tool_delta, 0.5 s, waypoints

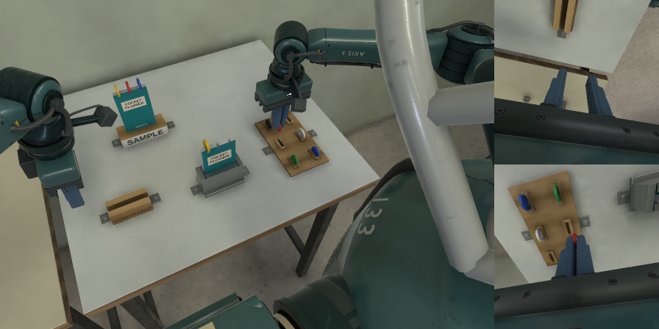R 83 590 551, -2 100 -1, -90 -2 -44, 4. L -284 507 309, -10 99 -4, 45 1 -89, 30. Base. Camera 1492, 1 81 59, 100 -2 0

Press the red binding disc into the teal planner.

R517609427500501499496 L500500500
